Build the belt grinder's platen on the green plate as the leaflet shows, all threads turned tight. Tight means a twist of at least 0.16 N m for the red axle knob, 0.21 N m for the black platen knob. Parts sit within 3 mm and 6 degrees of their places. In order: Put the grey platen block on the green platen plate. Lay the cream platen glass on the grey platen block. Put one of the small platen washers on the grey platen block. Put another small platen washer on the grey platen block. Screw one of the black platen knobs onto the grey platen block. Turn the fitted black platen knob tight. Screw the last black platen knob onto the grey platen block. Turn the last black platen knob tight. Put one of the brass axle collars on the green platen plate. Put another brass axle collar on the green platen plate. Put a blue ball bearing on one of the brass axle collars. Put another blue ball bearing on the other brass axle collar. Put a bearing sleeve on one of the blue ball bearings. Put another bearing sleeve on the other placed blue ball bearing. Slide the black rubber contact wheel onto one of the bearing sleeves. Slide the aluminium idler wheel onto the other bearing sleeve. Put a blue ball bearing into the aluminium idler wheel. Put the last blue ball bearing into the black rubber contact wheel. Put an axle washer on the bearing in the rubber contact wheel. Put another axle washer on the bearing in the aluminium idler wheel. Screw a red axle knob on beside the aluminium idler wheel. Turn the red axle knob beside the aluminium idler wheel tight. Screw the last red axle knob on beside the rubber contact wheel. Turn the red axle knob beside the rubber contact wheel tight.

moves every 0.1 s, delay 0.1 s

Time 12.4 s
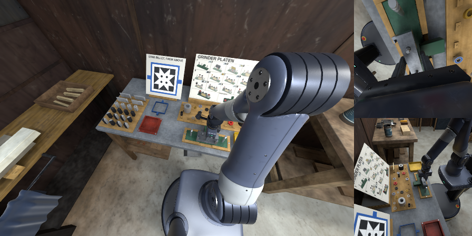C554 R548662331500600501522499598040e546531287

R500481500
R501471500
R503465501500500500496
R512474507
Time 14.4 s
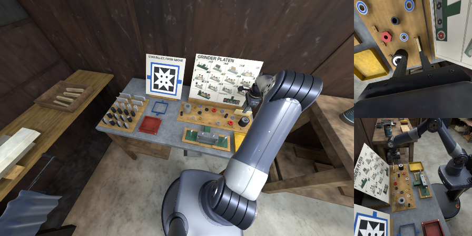C554 R616654376500600500523500597036e579556311

R507499504
R502499501
hold
hold
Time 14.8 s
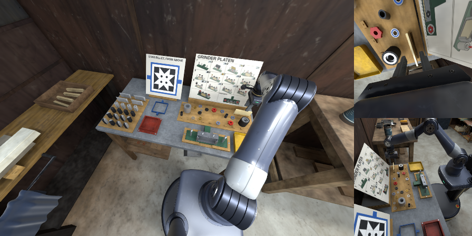C554 R621654379501600500523500597036e581560313

hold
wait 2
R499507499500500500478
R498515499
R498517499
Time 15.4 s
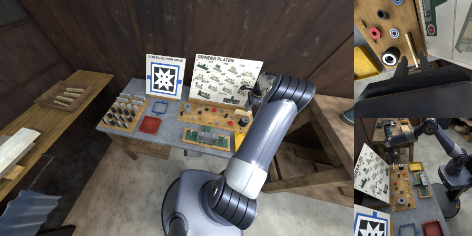C554 R621656380501600500523500597028e582560313

R499514499
R499507499
R500502499
hold
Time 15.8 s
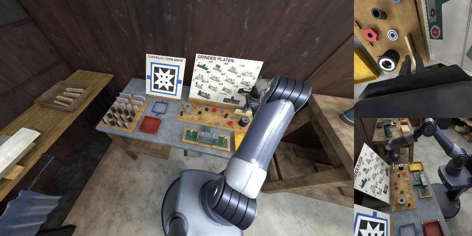C554 R620662379501600500523500597014e582563315

hold
R500499500500500500486
hold
R499499499
hold
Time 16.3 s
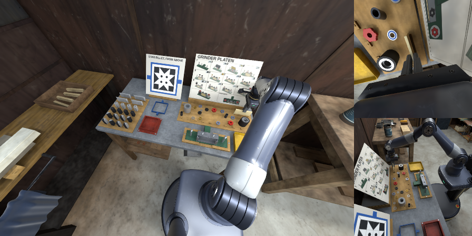C554 R620662380501600500523500597006e582563315

R500498499
R500491499
R500482499
R500469499
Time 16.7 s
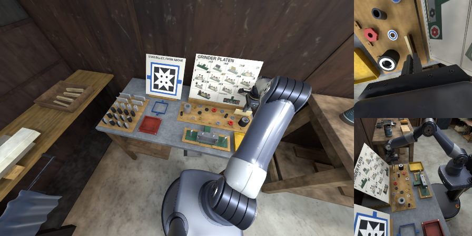C554 R620659379501600500523500597005e582561314

R499460498
R493462494
R486472489
R476483482
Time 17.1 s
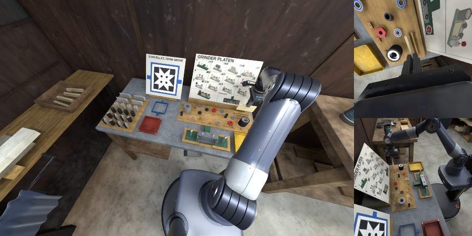C554 R618644378501600500523499597005e578553308

R467491475
R462493471
R460493469
R458494467
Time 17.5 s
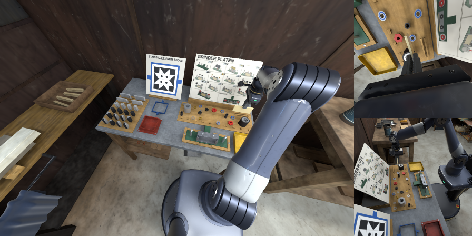C554 R606640369501600501523499597005e571544301

R458494467
R458493467
R457493467
R458495468
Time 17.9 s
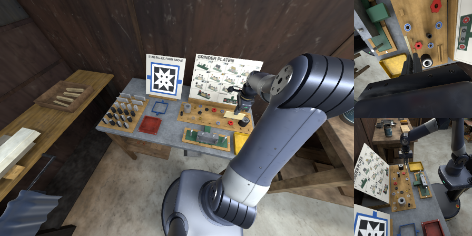C554 R587638355501600501523499597005e560533288

R458496468
R457498468
R458500468
R459502469
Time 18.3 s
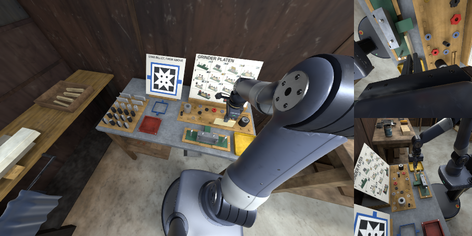C554 R568637341501600501523499597005e551527275

R461503470
R467503474
R475503481
R486501490
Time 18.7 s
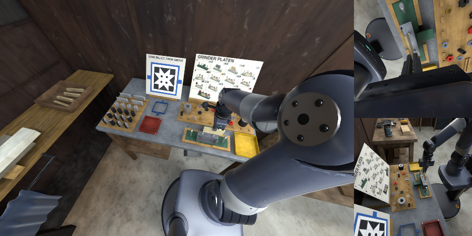C554 R550638327501600501523499597005e546524262

R494500496
hold
hold
hold
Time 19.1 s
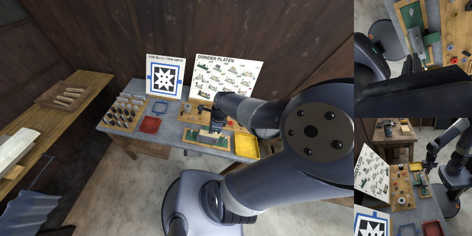C554 R547639326501600500523499597005e545524261

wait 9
R501508501
R501516501
R501517501
R501512500
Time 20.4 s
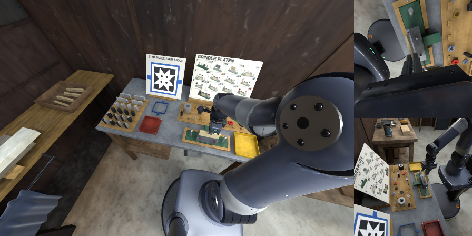C554 R547642326501600500523500597005e546525265

R501506500
R501503500
R501501501
R501501501
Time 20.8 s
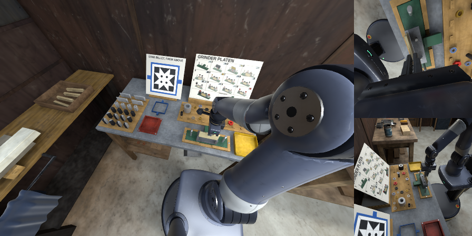C554 R547646326501600500523500597005e546526269

R501504501
R500506500
R500504500
hold
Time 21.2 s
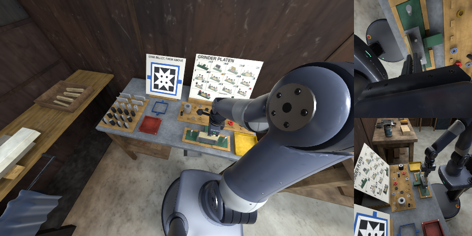C554 R547648327500600500523500597005e546526270

hold
hold
R501505500
R501511500
R500516500
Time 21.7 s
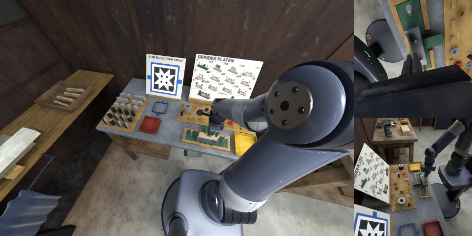C554 R547649327500600500523500597005e546526272

R500518500
R501515500
R501509500
hold
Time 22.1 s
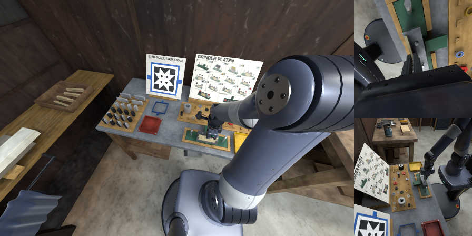C554 R547657327500600500523500597005e546528279

hold
R500500500
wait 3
R500500500500500500510
hold
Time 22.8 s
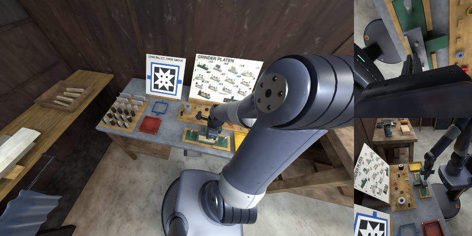C554 R547657327500600500523500597005e546528279

hold
hold
R501499499
R501494499
R500488500500500500511
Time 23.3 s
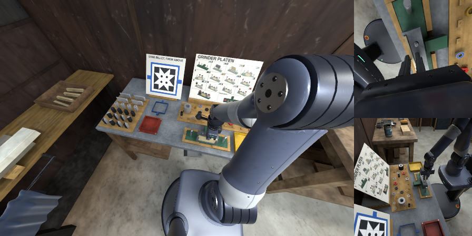C554 R547657327500600500523500597015e546528278

R499480503500501500500
R498473506500504500500
R496481517500510500500
R493495530500517500500
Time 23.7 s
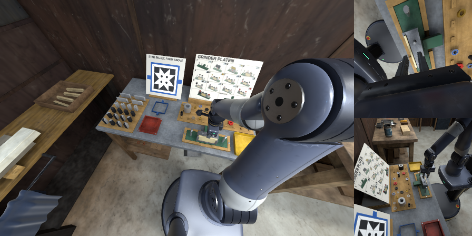C554 R547647329501600501528499596026e545526273

R490505541499523500500
R489507546500526501500
R489507546501526501500
R489507546501527500500
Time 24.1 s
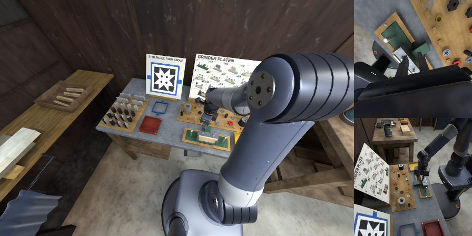C554 R543649345500600500555500584026e544530285

R489507546500527500500
R488507546500527500500
R488507547501528500500
R489507546501527500500
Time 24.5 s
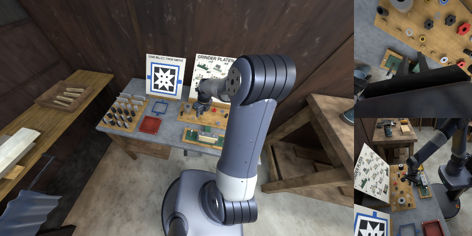C554 R538652366501600499584500554026e542539301

R489507546501527500500
R488507547501527500500
R489506547501527500500
R490506545500526501500
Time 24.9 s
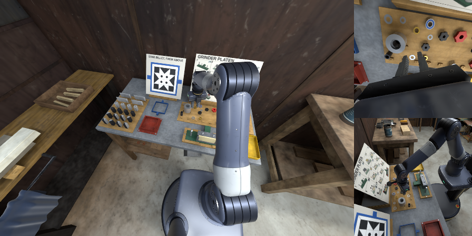C554 R532656389501600500600499510026e538556319

R491506537501522501500
R493504528501517500500
R496501516501510500500
R498500507501505500500
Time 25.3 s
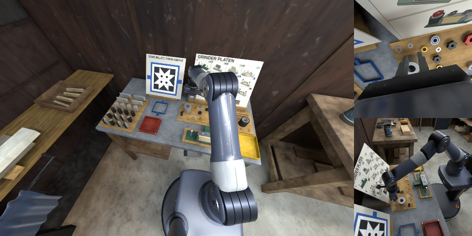C554 R528658404501600500598499479026e536567327

R500499502
hold
hold
hold
hold
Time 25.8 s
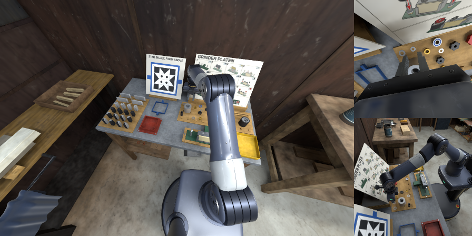C554 R528659406501600500597500477026e536568327

hold
hold
R501498498
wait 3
R500507499
R500516498
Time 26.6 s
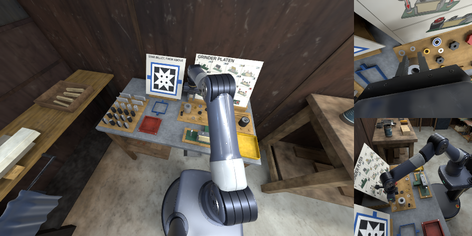C554 R528658405501600500597500477026e536567327

R500526498
R501530499
R501524499
R501515499
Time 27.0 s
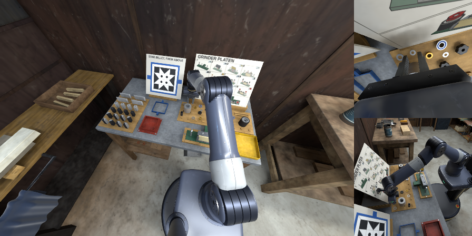C554 R528671405501600500597499477026e536573330

R500506499
R500503499
hold
R501499499
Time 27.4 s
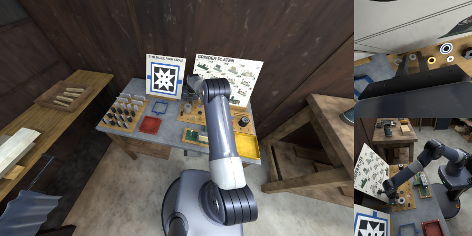C554 R528674405501600500597500477026e536574331

R501499499500500500482
hold
hold
hold
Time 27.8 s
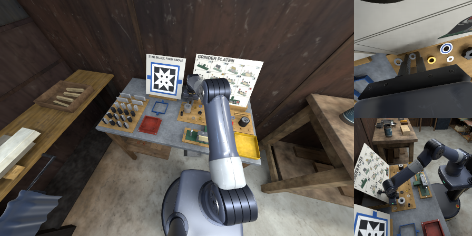C554 R528674405501600500597500477017e536574331

R501497499
R501490499
R500481499
R500469499
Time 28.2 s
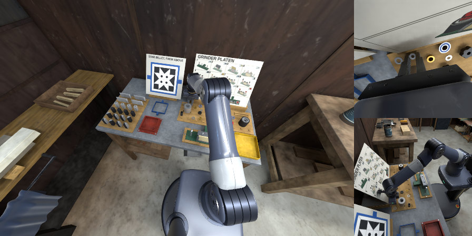C554 R528669405501600501597500477016e536572330

R501462496
R503465487
R505477476
R507484463
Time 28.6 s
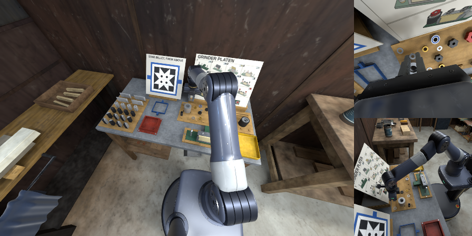C554 R529657401501600501597500477016e536565325

R509490453
R510492448
R510492445
R510492446
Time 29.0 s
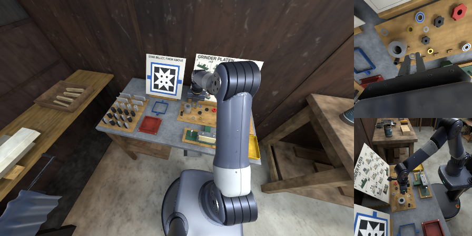C554 R533652378501600501597500477016e539545308

R510492445
R510492445
R510492445
R511493446
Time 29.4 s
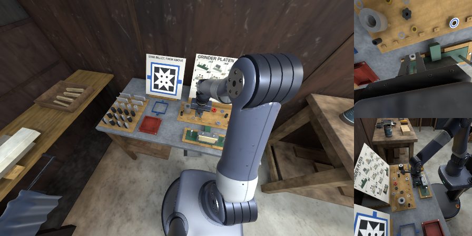C554 R536649357500600501597500477016e541536295

R510493447
R508493455
R506495466
R504497481
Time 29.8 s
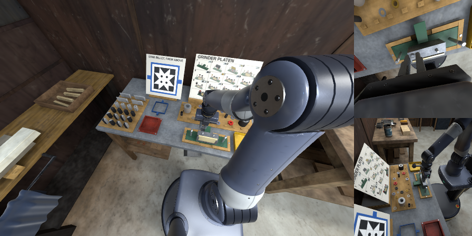C554 R540646335500600501597500477016e544527275

R502498492
hold
hold
hold
hold
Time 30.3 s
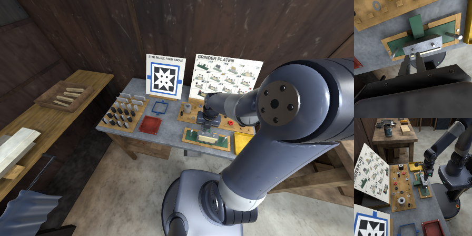C554 R540646333501600500597500477016e544527273

hold
hold
hold
R501500500
hold
R500500500
R500500500
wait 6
R500505498
R500510498
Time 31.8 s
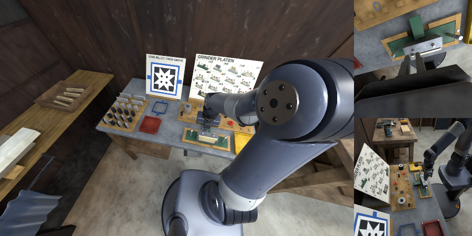C554 R540646333501600500597500477016e544527274

R501514498
R501515499
R500513499
R500508499
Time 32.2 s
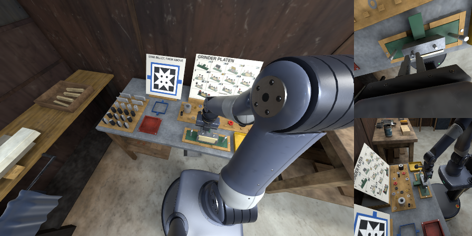C554 R540652332501600500597500477016e543528278

R501503500
hold
hold
hold
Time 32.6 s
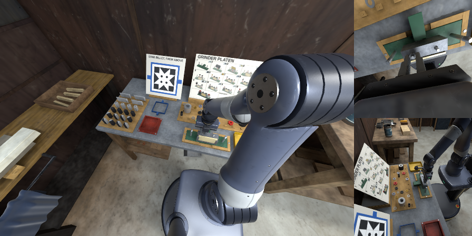C554 R540654332501600500597500477016e543529280

R500505499
R500510499500500500510
R500508500500500500508
hold
hold
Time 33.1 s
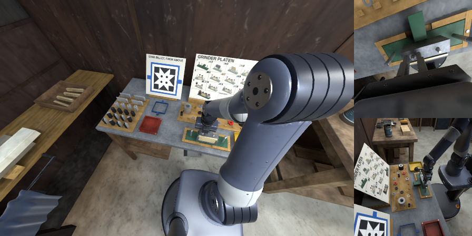C554 R540657332501600500597499477025e543530283

R501499499
R501493499
R501485500
R501477504
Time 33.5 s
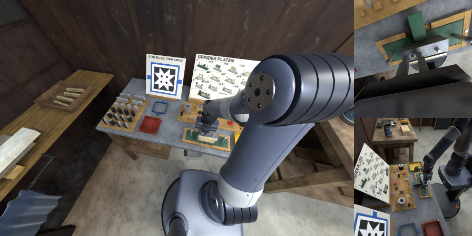C554 R540655332501600500597500477024e543529282

R501475508
R503484518500499500500
R505497530
R506506540500498500500
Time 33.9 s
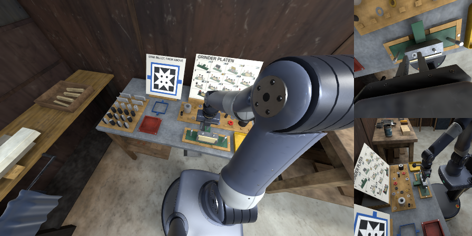C554 R541647339501600501597500478024e544528278

R506510547500498500500
R507511549500498500500
R507510548500498500500
R507510549501498500500
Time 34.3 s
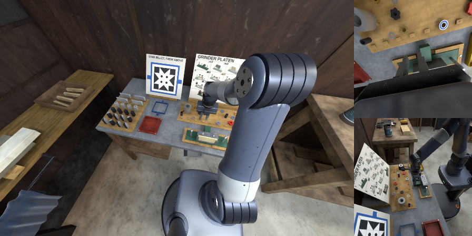C554 R544651359501600500598499481024e544535294

R507511548501498500500
R508511549501498500500
R507510547501498500500
R505507537500498500500
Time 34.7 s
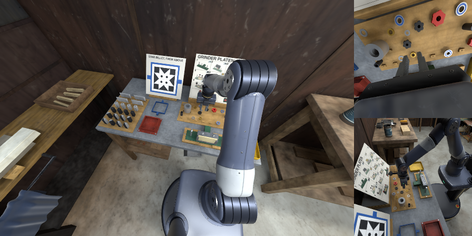C554 R548657383501600500599499484024e546550314

R504505526
R503503515501499500500
R501501506
hold
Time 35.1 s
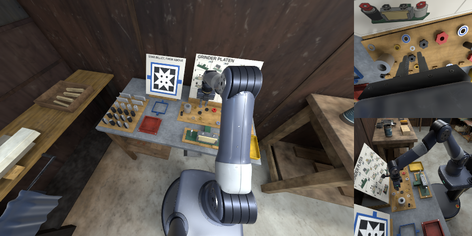C554 R549659391501600500599499486024e547556319

hold
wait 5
R501498499
R501498498
hold
